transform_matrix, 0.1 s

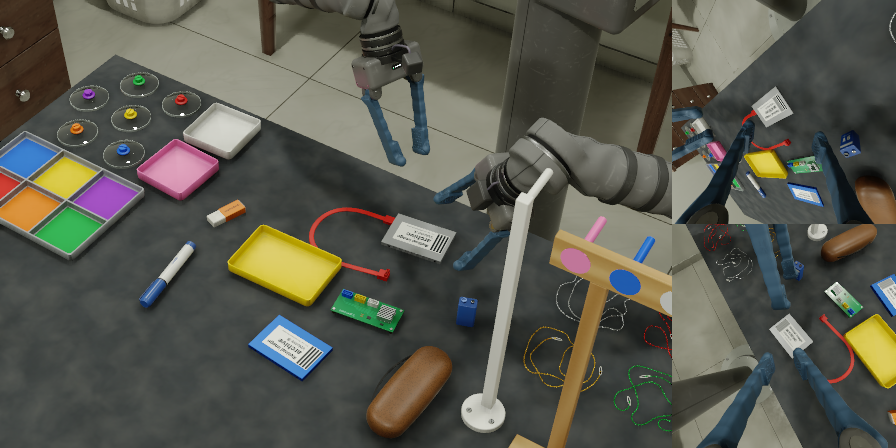R 411 1 135, 10 43 -90, 97 -23 0, 30. L 466 140 98, 0 -49 -87, 49 76 -43, 90. Camera 1415 740 1229, -53 -47 -71, -66 75 0
right matrix: 0.201 0.974 0.103 0.411 0.876 -0.225 0.427 0.001 0.439 0.004 -0.899 0.135; gripper: 0.030
left matrix: -0.874 0.486 0.003 0.466 0.421 0.761 -0.493 0.140 -0.242 -0.430 -0.870 0.098; gripper: 0.090

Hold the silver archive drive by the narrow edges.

right matrix: 0.201 0.974 0.103 0.411 0.876 -0.226 0.427 0.001 0.439 0.004 -0.898 0.135
left matrix: -0.760 0.649 0.007 0.460 0.582 0.686 -0.436 0.120 -0.288 -0.327 -0.900 0.087
